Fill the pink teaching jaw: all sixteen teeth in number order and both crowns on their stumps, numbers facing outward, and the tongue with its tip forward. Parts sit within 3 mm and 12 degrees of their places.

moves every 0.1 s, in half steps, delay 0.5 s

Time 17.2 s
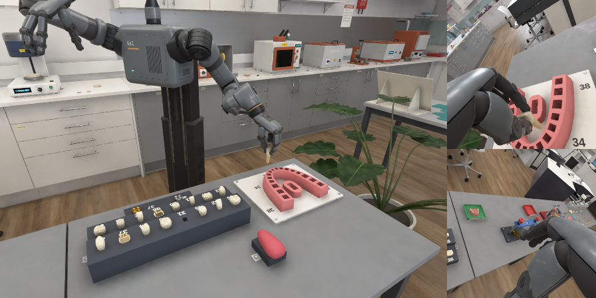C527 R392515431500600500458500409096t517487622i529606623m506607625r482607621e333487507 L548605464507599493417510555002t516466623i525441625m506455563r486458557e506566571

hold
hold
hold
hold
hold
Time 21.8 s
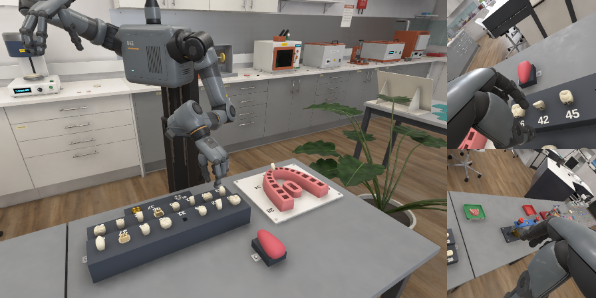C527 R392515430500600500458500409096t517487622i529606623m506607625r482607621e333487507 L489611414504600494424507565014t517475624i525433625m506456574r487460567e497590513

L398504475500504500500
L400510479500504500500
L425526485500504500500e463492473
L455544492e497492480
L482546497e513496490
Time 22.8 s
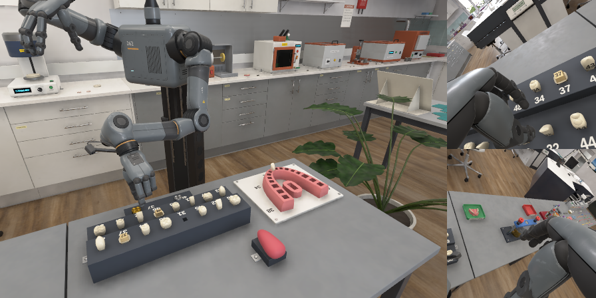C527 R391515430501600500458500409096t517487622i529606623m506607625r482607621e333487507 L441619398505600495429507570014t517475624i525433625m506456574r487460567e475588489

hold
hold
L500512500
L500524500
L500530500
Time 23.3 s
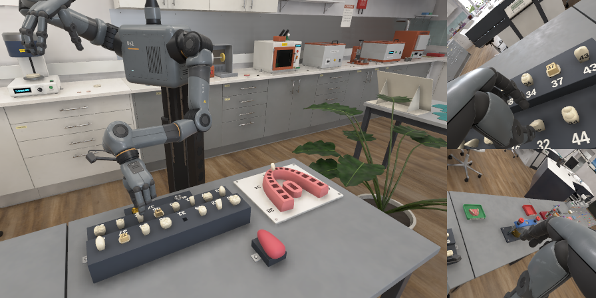C527 R392515430501600500458500409096t517487622i529606623m506607625r482607621e333487507 L441623398504600494428507570014t517475624i525433625m506456574r487460567e476588490

L500530500t500496500i500502500
L500524500t500494500i499504500
L500516500t500494500
L500510500t500495500i499505500
Lt500499500i499505500
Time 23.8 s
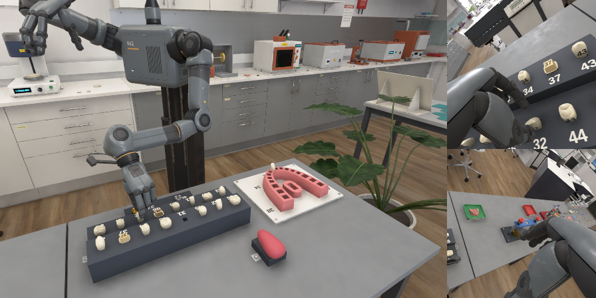C527 R392515430500600500458500409096t517487622i529606623m506607625r482607621e333487507 L441627398504600494428507570014t517475624i525433625m506456574r487460567e475588490

Li500505500
Li500505500
L500500500t501496499i500502499
Lt501491498i499505498m500500499r500500498
Lt501487497i499508497m500500497r500500497
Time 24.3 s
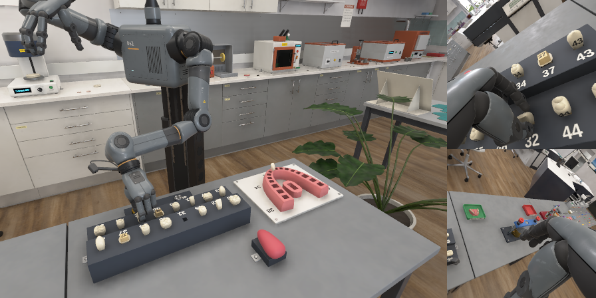C527 R392515431500600500458500409096t517487622i529606623m506607625r482607621e333487507 L441631398504600494429507570005t516469624i525439625m506456574r487460567e475589491

Li499509497
L500490500t502489497i499510497m500500497r500500497
L502472499i499511496m500500497r500500497
L502448499m500500497r500500497
L503424501m500500497r500500497
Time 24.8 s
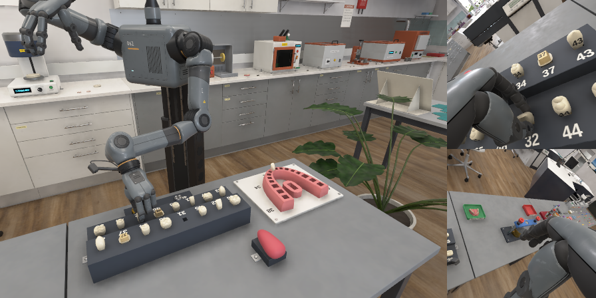C527 R392515430500600500458500409096t517487622i529606623m506607625r482607621e333487507 L441631398504600494429507570003t516468624i525441625m506456573r487460565e475589491

L515412505e512494488
L538412509499496498500m500500497r500499497
L567430513499492498500
L589458519500490500500t503490497m500500497r500499498
L602482525500490500500
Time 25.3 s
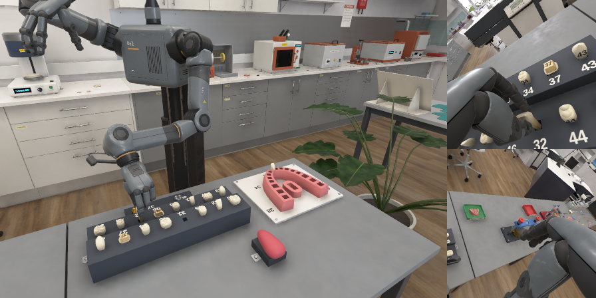C527 R392515430500600500458500409096t517487622i529606623m506607625r482607621e333487507 L441620398504600494429507570002t515467624i525441625m506456569r487460561e475588490

L605494530500488500500
L602498534500488500500m500499499r500499499
L600500537501488497500e555502548
L600500542501486497500e555498551
L600502545500486500500
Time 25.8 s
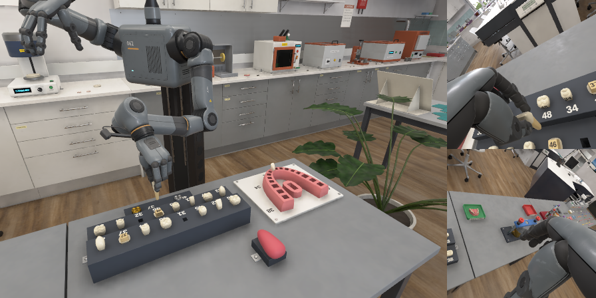C527 R392515430501600500458500409096t517487622i529606623m506607625r482607621e333487507 L461605403505600494424508565002t515467623i525441625m506456565r487459557e485589494

L597502548500486500500
L595500552501486497500
L591500557501486497500
L589500561499486498500e531488570
L588500564499486498500e528484572
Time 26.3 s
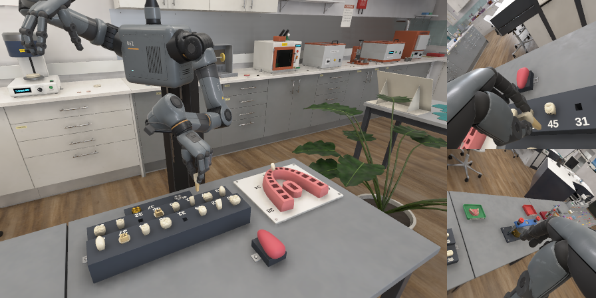C527 R392515430501600500458500409096t517487622i529606623m506607625r482607621e333487507 L489604414506600494417508555002t516467623i525441625m506455564r487458557e499589508

L587500566500486500500e520484572
L582500569500484500500e511482573
L580500573501484497500e507478573
L576500575501486497500e502476576
L574502579500486500500e496474575
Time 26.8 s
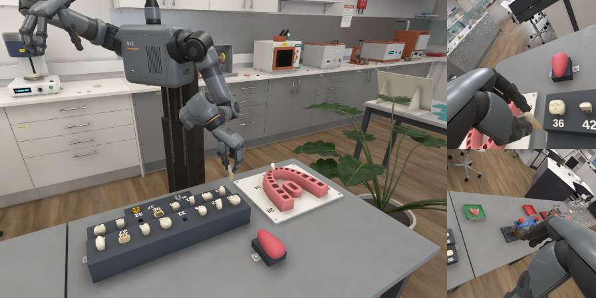C527 R392515430501600500458500409096t517487622i529606623m506607625r482607621e333487507 L514604430508600494410509543002t516467623i525441625m506455564r486458557e507587528

L572504580500484500500e491472573
L568506580501484497500e490468572
L556518569501488497500e506456564
L536536548500492500500e508464547
L520542525500494500500e497484525
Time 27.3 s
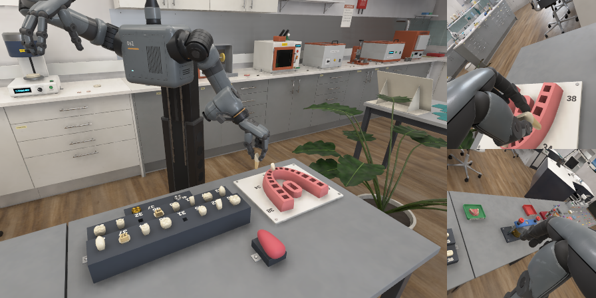C527 R392515430501600500458500409096t517487622i529606623m506607625r482607621e333487507 L536604451508600495405509531002t516467623i525441625m506455564r486458557e508581549

L507540508t504489497r500499500
L500526500
hold
L498502501
hold
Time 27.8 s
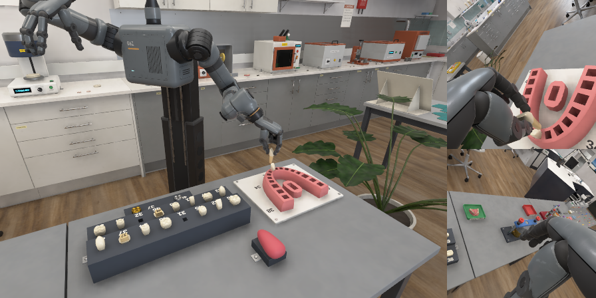C527 R392515431500600500458500409096t517487622i529606623m506607625r482607621e333487507 L549611467509599496403510521002t516467623i525441625m506455564r486458557e508572563

hold
L498510501498500497500e503494505
L497522502495500496500e506488510
L499530503496500498500e512486509
L498534501e508492502
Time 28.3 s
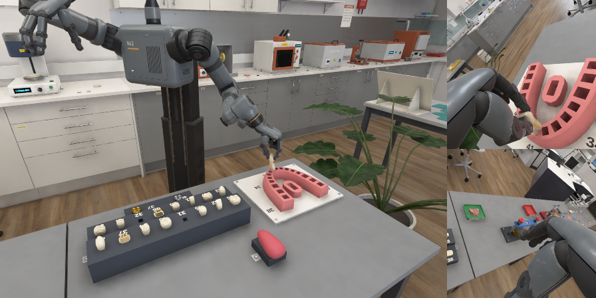C527 R392515430500600500458500409096t517487622i529606623m506607625r482607621e333487507 L549615467510599496403510520003t516467624i525441625m506455564r486457557e507573563

L500534500e501500497
L500534500e496506498
L500528500e496506498
L500520500t502492498i499508497
L498512501t501497499i500503499
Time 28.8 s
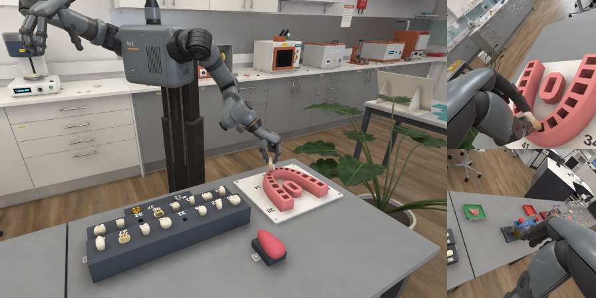C527 R392515430501600500458500409096t517487622i529606623m506607625r482607621e333487507 L549621467512599494403513520003t516467624i525441625m506455564r486457557e509570565

Lt500501500i500499500
Li500499500
Lt500502500i500499500
Lt500503500i500498500
Lt500506500i500495500m500500502r500501502
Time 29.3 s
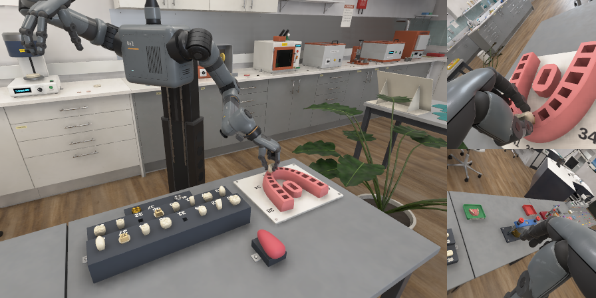C527 R392515430501600500458500409096t517487622i529606623m506607625r482607621e333487507 L549627467512599494403513520003t516467624i525440625m506455564r486457557e508572564

L500498500i501494500m500501506r500501505
L500484500i500496500m500500506r500501505
L500464500m500500506r500501505
L497444495500502500500m500500506r500501505
L492432486500506500500t501500500r500501504e520490495
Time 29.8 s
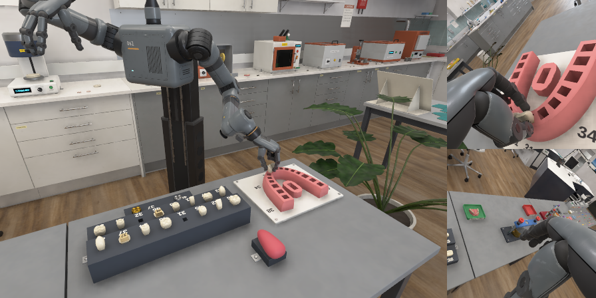C527 R392515430500600500458500409096t517487622i529606623m506607625r482607621e333487507 L549628467512599494403513520009t516471624i525437625m506455564r486457557e508572564

L476444461501514502500r500501503e530498477
L457464433505524504500t500502500i500498500e535510453
L442482420506530506500t500503500i500497500e532518441
L433494421506532506500e528518438
L429498429505530504500e522518440
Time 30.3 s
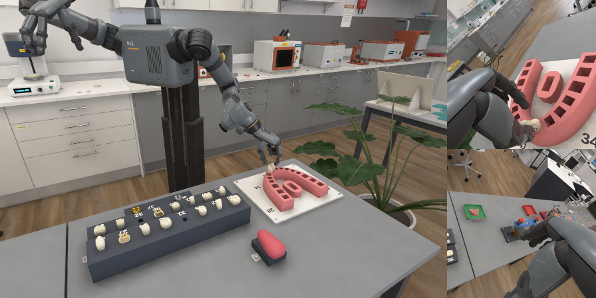C527 R392515430500600500458500409096t517487622i529606623m506607625r482607621e333487507 L548616466512599494403513522014t516474624i525433625m506456574r487459565e510570565

L423498435503530505500e516516441
L416498443503530505500e510516443
L412500451505528504500e506516445
L411504461505526504500e499516449
L415512468505524504500e495514456
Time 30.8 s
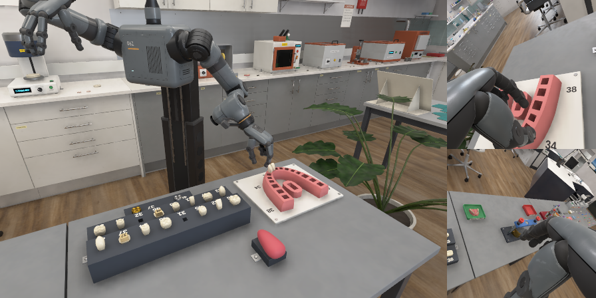C527 R392515430500600500458500409096t517487622i529606623m506607625r482607621e333487507 L532612446506600496412507547018t517477624i526430625m506456574r487460566e518574549

L436528480504518502500e492510472
L462538491501510502500e493508488
L482538497
L496530500
L501516502501500502500
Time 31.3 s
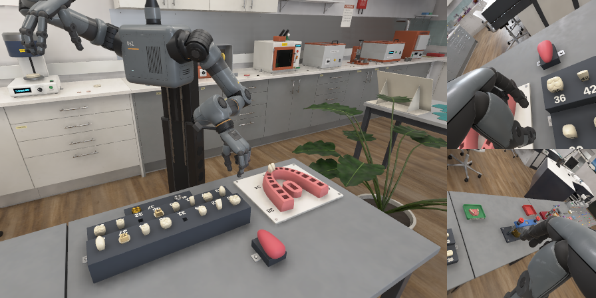C527 R392515430500600500458500409096t517487622i529606623m506607625r482607621e333487507 L508613433502600500427501568018t517477624i526430625m506456574r487460566e519578535

hold
L500500500
hold
L500502500
L500514500
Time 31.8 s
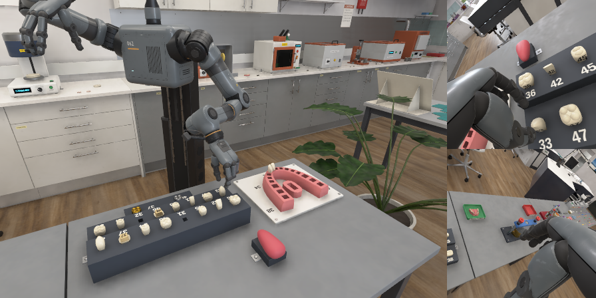C527 R392515430500600500458500409096t517487622i529606623m506607625r482607621e333487507 L503621431501600501430500572018t517477624i526430625m506456574r487460566e517580533

L502526499497500499500
L502532499
L500532500500500500500t500496500i500504500
L498526501t500494500i499506500
L500520500
L500510500t500495500i499506500
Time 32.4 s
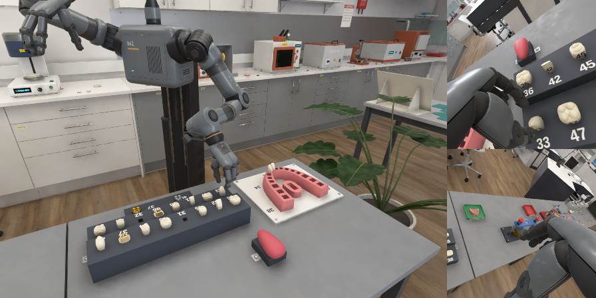C527 R392515430500600500458500409096t517487622i529606623m506607625r482607621e333487507 L503624431501600500430500572018t517477624i526430625m506456574r487460566e517580534

Lt500501500i499506500
Li499506500
Lt501499500i500503500
Lt501494499i500505498
Lt501492498i500506497m500500497r500500497
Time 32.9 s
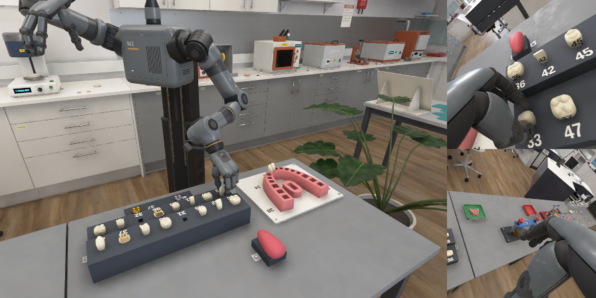C527 R392515430500600500458500409096t517487622i529606623m506607625r482607621e333487507 L503631431501600501430500572010t517472624i525436625m506456574r487460566e516581534

L499498503
L501484502i499507498m500500497r500500497
L500466500t501495499i500506498m500500497r500500497e510494497
L500442500m500500497e513492494
L504426500m500500497r500499498e512492493
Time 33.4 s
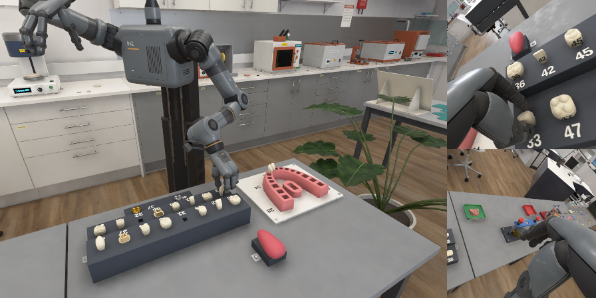C527 R392515430500600500458500409096t517487622i529606623m506607625r482607621e333487507 L503630431501600500430500572007t517472624i525440625m506456574r487460566e516581534

L519416505500492500500e509494492
L538416509500484500500e508496493
L557438517500476500500t501494499r500500499
L570464523500470500500t501493499i499507498m500500499
L574484530501466497500t501491499i499508498m500500498r500499498
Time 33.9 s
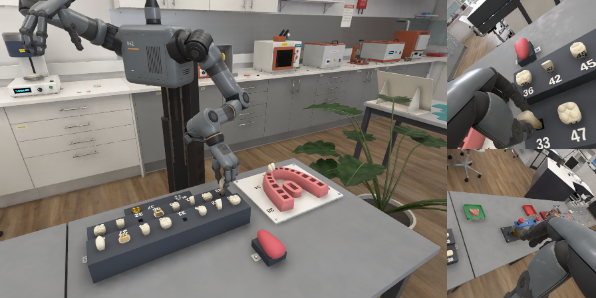C527 R392515430500600500458500409096t517487622i529606623m506607625r482607621e333487507 L504619431501600500430500572007t516472623i525440625m506456569r487459561e518579534

L572494533501464497500t501493498i499507498r500499498
L567500537499464498500t501492498i499509497m500499498r500499498
L561500538499464498500t502493499i500508498e494498520
L555500541501466497500t502495499i500506498m500500501r500500501e495498519
L552500543501466497500e490502518
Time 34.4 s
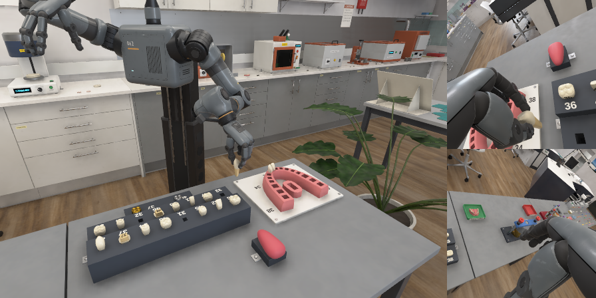C527 R392515430501600500458500409096t517487622i529606623m506607625r482607621e333487507 L519604437501600500415501553007t516471624i525440625m506456567r487459560e518579536

L549502545500464500500e485504518
L545504547500466500500m500500501e485502518
L542508549501466497500e485502518
L538512547501468497500e485504518
L527526533500478500500e486504516
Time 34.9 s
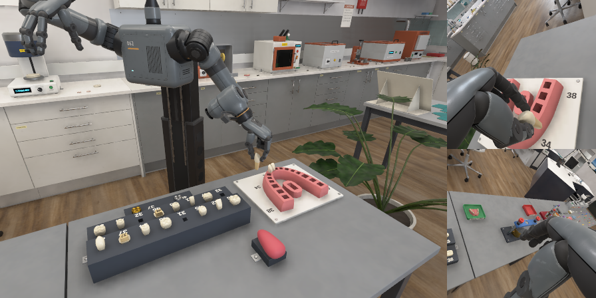C527 R392515430501600500458500409096t517487622i529606623m506607625r482607621e333487507 L536604448502600500402502522007t516471624i525440625m506456566r487458559e515579541

L515540521500486500500
L506538510
L501530502
L500516500
hold
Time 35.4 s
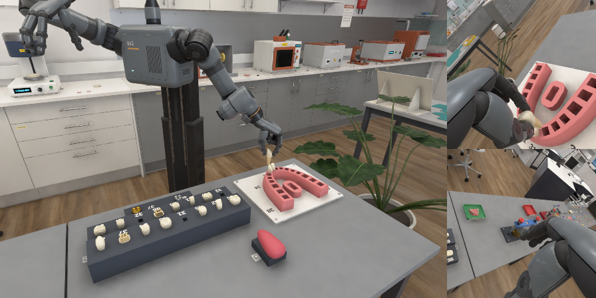C527 R392515430500600500458500409096t517487622i529606623m506607625r482607621e333487507 L547608460502600500400502492007t516471624i525440625m506456567r487458559e511580546

L500500500
hold
L500502500
L500512500
L500522500
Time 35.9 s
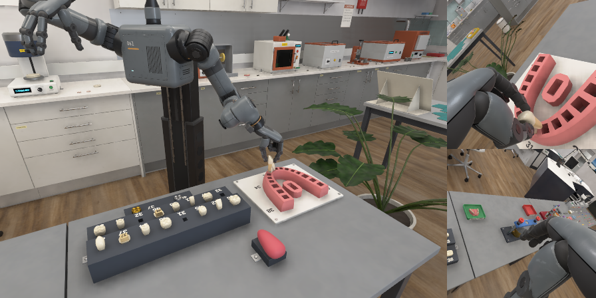C527 R392515430500600500458500409096t517487622i529606623m506607625r482607621e333487507 L548615462502600500401502490007t516471624i525440625m506456567r487458559e509581548

L498530501
L498534501498500501500
L501534502e497498507
L500530500e500498504
L500524500
L500518500t501495499i500504499
L500512500t500498500i500501500
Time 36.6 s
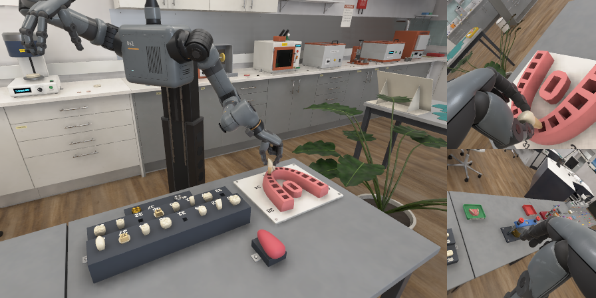C527 R392515430500600500458500409096t517487622i529606623m506607625r482607621e333487507 L547620461502600500401502490007t516471624i525440625m506456567r487458559e508581548

Lt500501500i500499500
Lt500501500i500499500
Lt500502500i500498500
Lt500503500i500498500
Lt501506500i501493500m500500501r500500501
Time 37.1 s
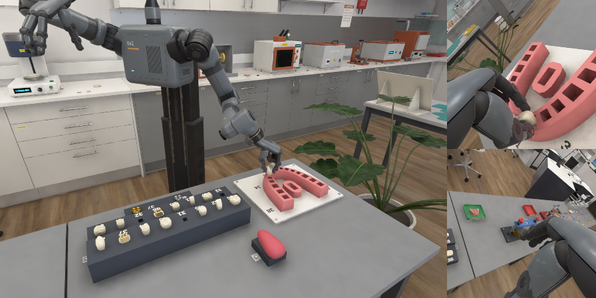C527 R392515430500600500458500409096t517487622i529606623m506607625r482607621e333487507 L548627462502600500401502490007t516471624i525440625m506456567r487458559e507581549

Lt501504500i501493500m500501504r500501504
L500486500t500502500m500500505r500501505
L500468500m500500505r500501505
L495446496500502500500m500500504
L488432488500504500500t500499500r500501502
L468442466500512500500e518502472
